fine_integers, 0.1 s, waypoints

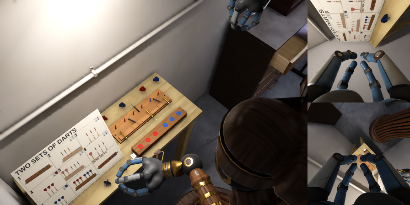R 464 -358 549, 0 0 -100, 0 100 0, 22, tips 0 -21 179, 20 0 179, 0 20 179, -20 0 179. L 400 347 233, 59 70 -40, 3 -51 -86, 22, tips 0 21 179, 20 0 178, 0 -21 179, -20 0 178. Base. Camera 46 575 1431, 37 -40 -84, -70 -71 3
46372,-35831,54937,-4,-31395,-35,2153,0,-2066,17892,1999,-40,17872,1,2046,17894,-1998,-40,17871,39953,34727,23275,-20190,3382,-6756,2201,0,2082,17919,2033,28,17837,-1,-2079,17881,-2035,25,17837,0,0,0

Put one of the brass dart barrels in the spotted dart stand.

46503,-35840,54851,-4,-31401,-20,2129,0,-2042,17892,2035,-49,17889,1,2082,17911,-2034,-49,17889,39642,28643,17288,-23932,2847,-8301,2102,0,2105,17907,2065,24,17853,-1,-2033,17884,-2066,24,17853,27,-17,-3
